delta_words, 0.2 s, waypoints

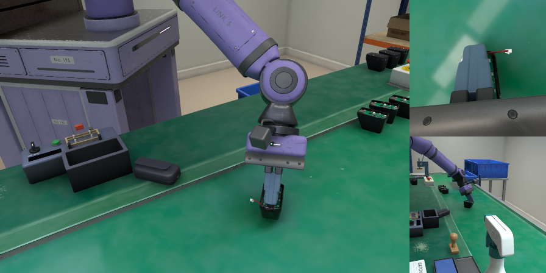R 93 365 406, -15 84 -52, -96 1 28, 0. Camera 413, -3 51 86, 100 5 0

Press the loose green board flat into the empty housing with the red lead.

R left 1 down 4 tipaway 0
